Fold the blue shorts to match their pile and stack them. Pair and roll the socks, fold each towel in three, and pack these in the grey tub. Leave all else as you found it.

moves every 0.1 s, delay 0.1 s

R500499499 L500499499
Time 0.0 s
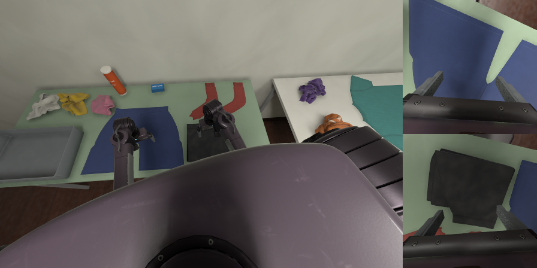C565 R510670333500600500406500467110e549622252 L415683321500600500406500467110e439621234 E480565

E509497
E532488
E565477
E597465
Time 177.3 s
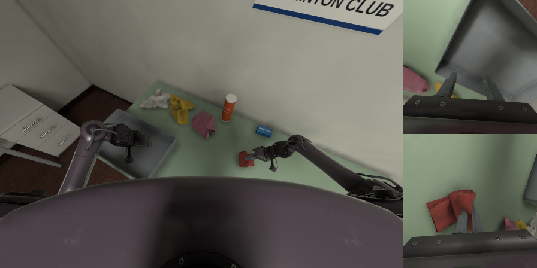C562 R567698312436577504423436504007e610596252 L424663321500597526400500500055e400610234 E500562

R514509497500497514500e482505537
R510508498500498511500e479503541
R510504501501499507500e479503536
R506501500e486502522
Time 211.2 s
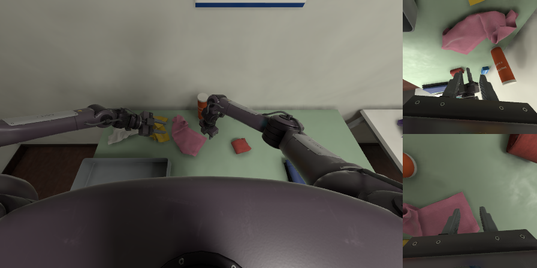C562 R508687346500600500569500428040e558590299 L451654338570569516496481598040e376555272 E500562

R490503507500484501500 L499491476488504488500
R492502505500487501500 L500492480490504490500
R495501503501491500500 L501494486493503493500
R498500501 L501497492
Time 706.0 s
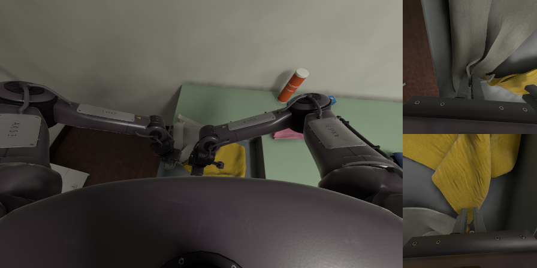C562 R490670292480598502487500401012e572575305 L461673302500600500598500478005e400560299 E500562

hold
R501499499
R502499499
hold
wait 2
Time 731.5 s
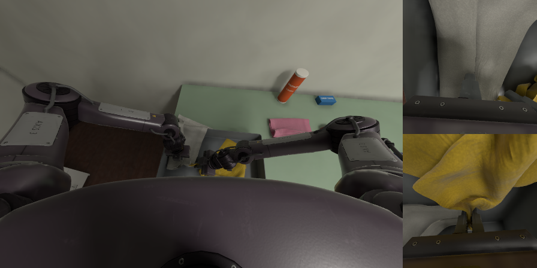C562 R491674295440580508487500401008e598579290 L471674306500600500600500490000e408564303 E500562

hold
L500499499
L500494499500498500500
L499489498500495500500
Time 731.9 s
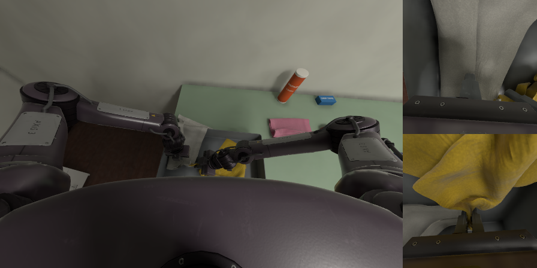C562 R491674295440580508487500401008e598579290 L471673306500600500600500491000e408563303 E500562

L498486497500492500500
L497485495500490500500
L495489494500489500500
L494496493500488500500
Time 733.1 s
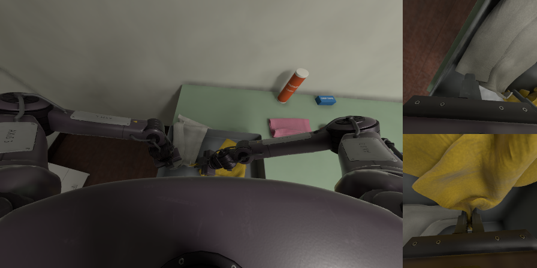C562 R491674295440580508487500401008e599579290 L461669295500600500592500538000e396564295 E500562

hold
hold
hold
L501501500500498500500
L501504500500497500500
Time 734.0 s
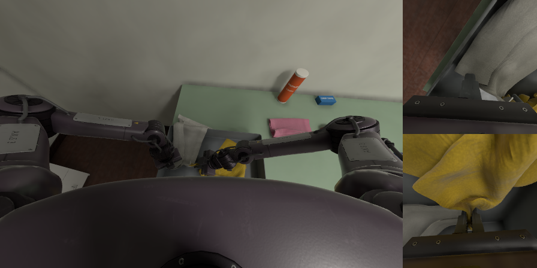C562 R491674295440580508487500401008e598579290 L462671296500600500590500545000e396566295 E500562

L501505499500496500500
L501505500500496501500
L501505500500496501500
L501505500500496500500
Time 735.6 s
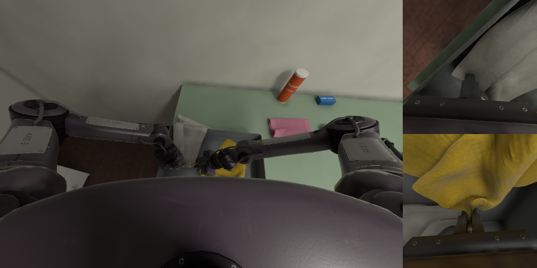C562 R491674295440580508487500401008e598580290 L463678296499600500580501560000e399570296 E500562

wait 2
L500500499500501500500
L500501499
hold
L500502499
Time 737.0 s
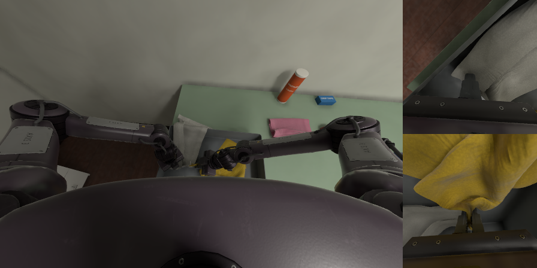C562 R492674295442581508487500401008e598579290 L463678296499600500581501559000e399570296 E500562

R506500498500500497500
R507501498499500497500
R506501498499500497500
R506501498500500496500
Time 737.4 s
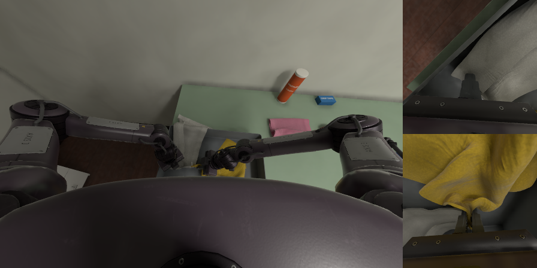C562 R495675295445583507487500401008e599578290 L463678296499600500581501559000e399570296 E500562

R506501497500500496500
R506501497500500496500
R507500498500500497500
R507500498499500497500
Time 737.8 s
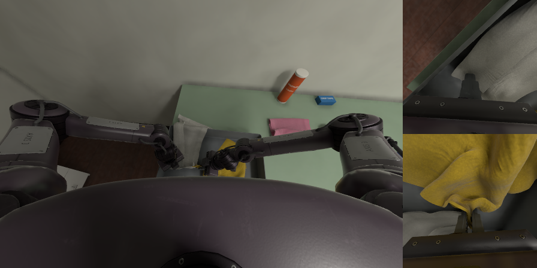C562 R497675294450586507487500401008e599578291 L463678296500600500581500559000e399570296 E500562

R507501498499500497500
R507501498500500496500
R507501497500500496500
R507500497500500497500
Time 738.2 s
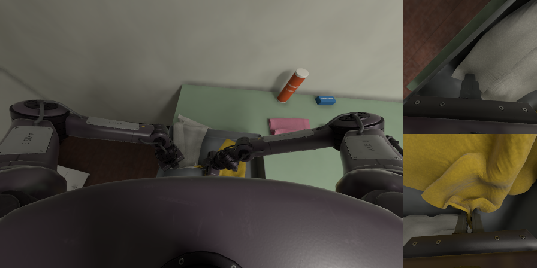C562 R500676293455589506487500401008e598577291 L463678296500600500581500559000e399570296 E500562

R508500497500500497500
R509501497499500496500
R498499500500500501500 L498502498
hold
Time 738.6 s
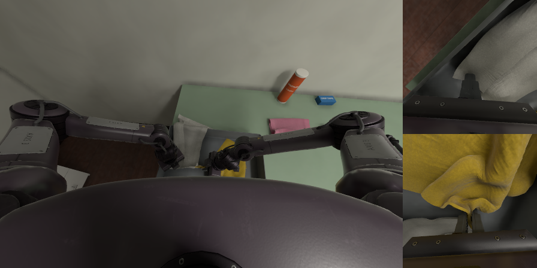C562 R501676293457590506487500401008e598577291 L464678296500600500581500559000e399570296 E500562

hold
hold
hold
hold
L498498498500502500500
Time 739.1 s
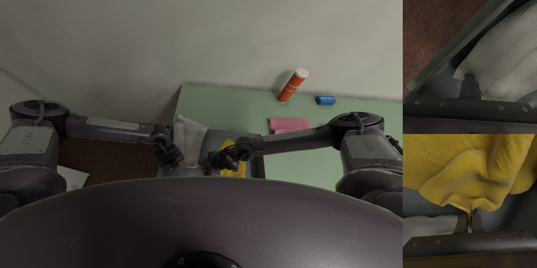C562 R500676293456589506487500401008e598577291 L464678296500600500581500559000e399570296 E500562

L498494498500505500500
L499490498500508501500
L501486498500509501500
L502487499500508500500
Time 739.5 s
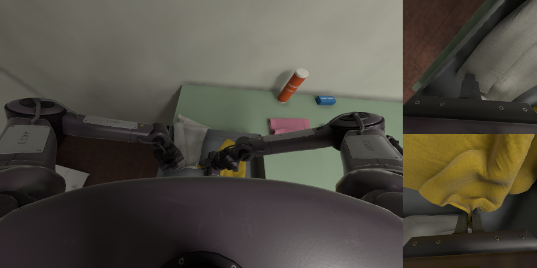C562 R501676293456590506487500401008e599577291 L463674296500600500586500550000e399568296 E500562

L501491499500505500500
R500500499 L500495499
L500498499500501500500
hold
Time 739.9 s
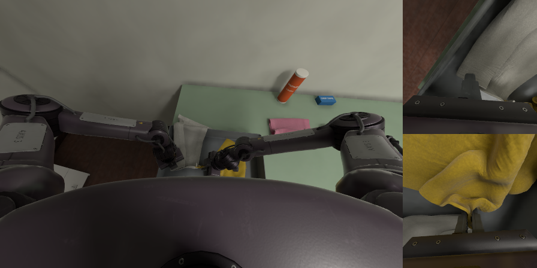C562 R501676293456589506487500401008e599577291 L464672296500600500589500546000e398567297 E500562

hold
hold
L503500500500503501533
L505500501499507501500
L508500502499511501500
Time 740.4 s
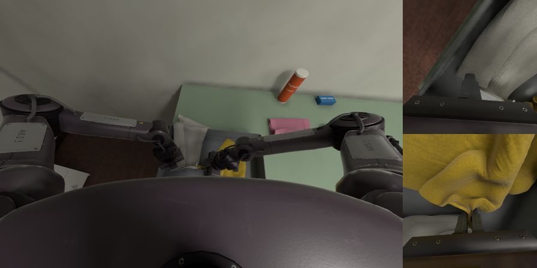C562 R501676293456589506487500401008e599577291 L464672296499600500590501543000e400567298 E500562

L509500502500514502500
L510500502500515502500
L510500502500515502500
L510500502499515502500
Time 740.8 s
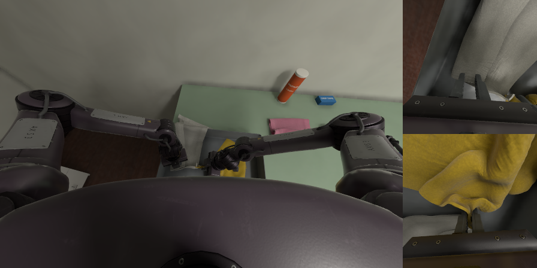C562 R501676293456589506487500401008e599577291 L468672297497600499597504523033e407567302 E500562

L510500502499514502500
L508500502500511502500
L505500501500508501500
hold
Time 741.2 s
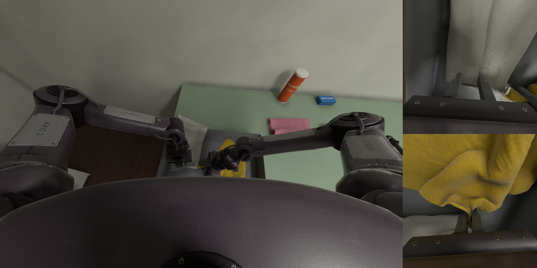C562 R501676293456589506487500401008e598577291 L472672299493600499600507504033e413567305 E500562

L500499499
hold
hold
L501501497501500501500
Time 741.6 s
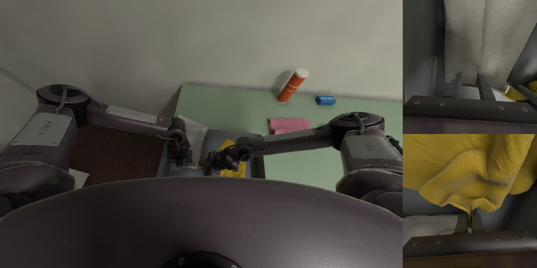C562 R501676293456589506487500401008e599577291 L472672299493600499600507502033e413567305 E500562

L502502495
L502504494e505501502
L501506496
L501508498
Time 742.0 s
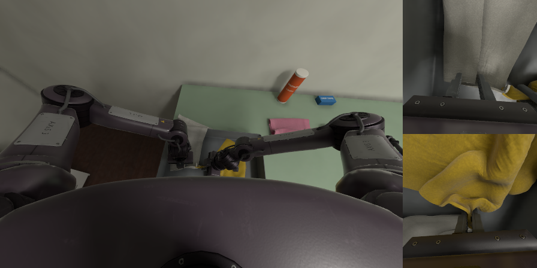C562 R501676293456589506487500401008e598577291 L473674297493600500600507502033e415568305 E500562

L500509499
L500508499
L500506499
hold
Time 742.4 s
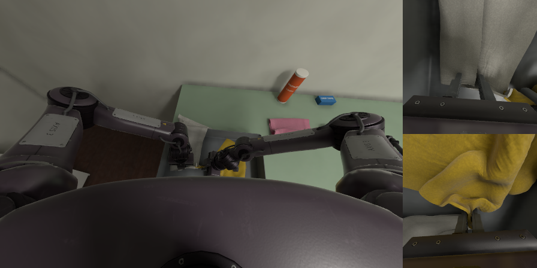C562 R501676293456589506487500401008e599577291 L473678297492600500600508502033e416570305 E500562

hold
hold
L499500499
L499501499
hold
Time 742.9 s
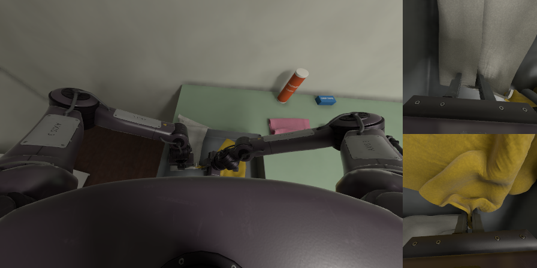C562 R501676293456589506487500401008e598577291 L473678297493600500600507502033e416570305 E500562

L500501499
L500502499
hold
hold
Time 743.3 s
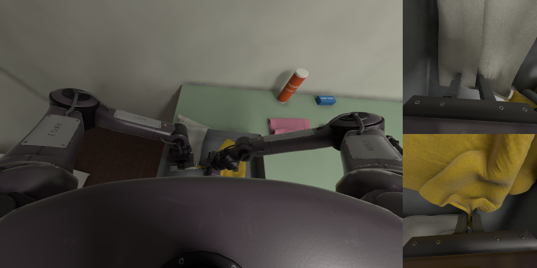C562 R501676293456589506487500401008e598577291 L473678297492600500600508502033e416570305 E500562

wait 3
L500501499500500500490
L500501499500500500490
L500501499500500500490
hold
L499501499500500500490
L499501499500500500490
L499502499500500500490
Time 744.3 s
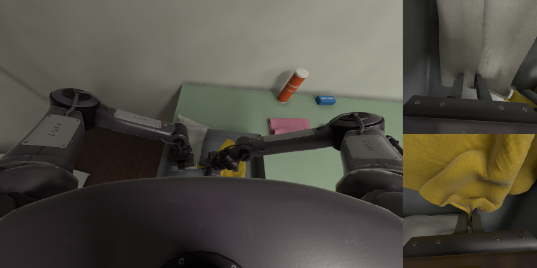C562 R501676293456589506487500401008e598577291 L473678297492600500600508502024e416570305 E500562

hold
L499501499500500500492
L499501499500500500492
L499501499500500500494
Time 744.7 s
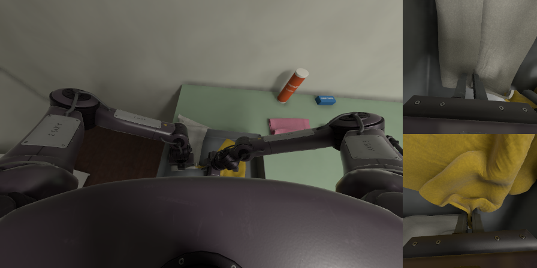C562 R501676293456589506487500401008e598577291 L473678297492600500600508502012e416570305 E500562

L500501499500500500494
L500502499500500500495
L500502499500500500495
L500502499500500499495
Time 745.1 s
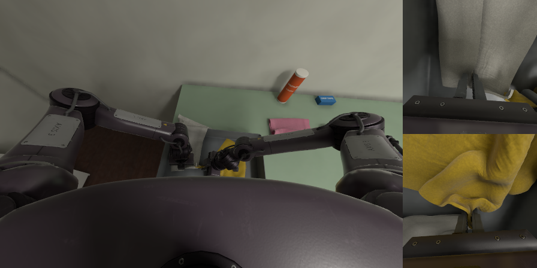C562 R501676293456589506487500401008e598577291 L473678297492600500600508502009e416570305 E500562

L500502499
L500502498
L500501498500500500500
hold
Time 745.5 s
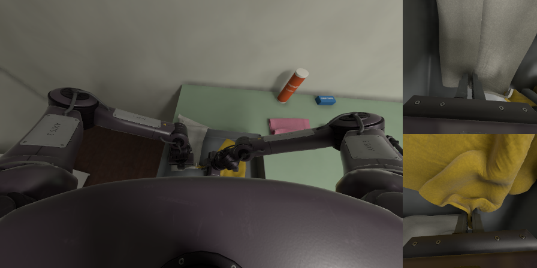C562 R501676293456589506487500401008e599577291 L473678297492600500600507502008e416570305 E500562

hold
hold
L500502499
hold
hold
L500501499
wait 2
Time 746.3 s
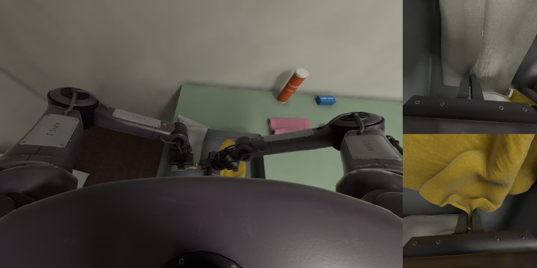C562 R501676293456589506487500401008e599577291 L473677297492600500600508502003e416570305 E500562

hold
L500499499
L500497499
R500500499500500499500 L500496499
R501500499 L500494499
R501499499500500499500 L499494498
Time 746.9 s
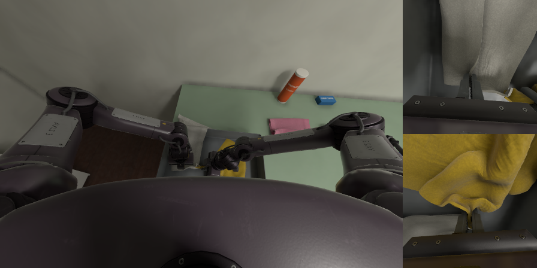C562 R501676293456590506487500401008e598577291 L473676297492600500600508502003e415569305 E500562

L499494498
R500500499500499499500 L499494499
L499494500
R500500500500500499500 L499494500
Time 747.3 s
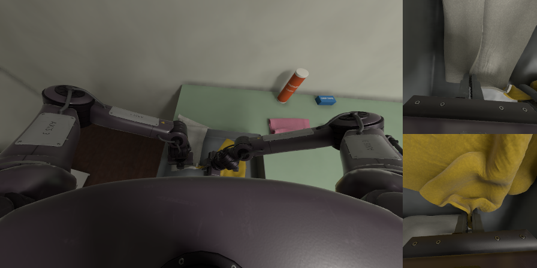C562 R501676293458590506487500401008e598577292 L473673297493600500600507502003e414567305 E500562

R501499499 L499494499
R501499499500500499500 L498494499
R501500499500500498500 L498494499500500499500
R501500500 L498494499
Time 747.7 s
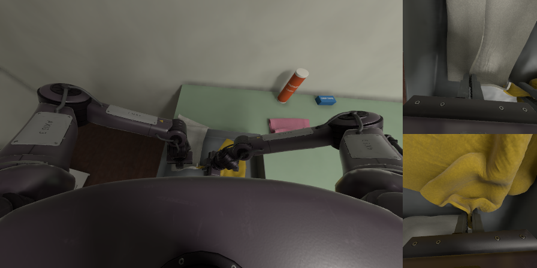C562 R501676293459591505487500401008e597577292 L472671297493600500600507502003e412566305 E500562

L498495500
R502499499500500499500 L498495500500501500500
L497495499
R502500499500500499500 L496495499500502499500
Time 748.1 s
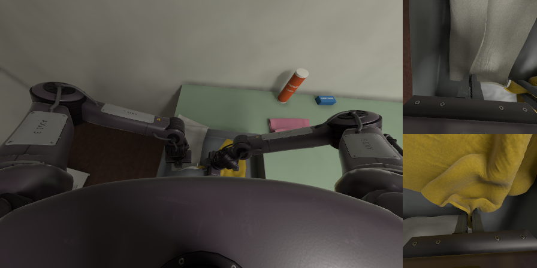C562 R502676293460592505487500401008e597576292 L471669297494600500600506501003e411564305 E500562

R502500499 L496495500500502499500
R501499499500499499500 L496496500500502499500
R502499499 L496496499500502499500
R502500500500500499500 L496496499500502500500
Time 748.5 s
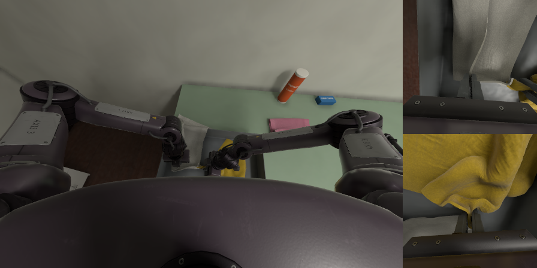C562 R503676293461592505487500401008e597576292 L470667297495600500600505498003e408563303 E500562

R502500499 L496496500500503500500
R502500499500500499500 L496496501500503499500
R503500499500500498500 L495496500500502499500
R503499500 L495497500500502499500
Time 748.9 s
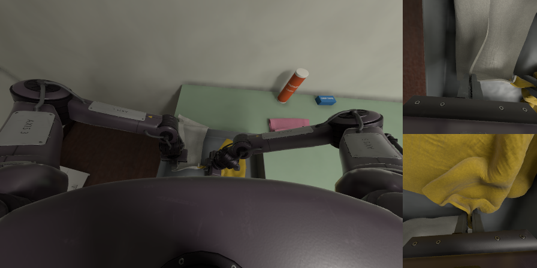C562 R504676293463593505487500401008e597576293 L468665298496600500600504495003e405561302 E500562

R503499499500500499500 L495497500
R503500499500500498500 L495497500500502500500
R504500499 L495498500
R504499500500500498500 L495499501500501500500
